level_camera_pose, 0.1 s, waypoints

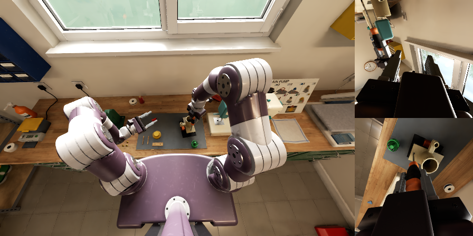R 103 628 372, 0 100 1, -68 -1 73, 30. L -153 626 381, 79 7 62, -56 -35 75, 54. Base. Camera 889, 0 86 52, 100 0 0
R526657343500600501432499573030 L462656345579507562444465575054 B500500500

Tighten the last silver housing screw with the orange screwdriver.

R526657343500600501413500549000 L462656345579507561444466576054 B500499500
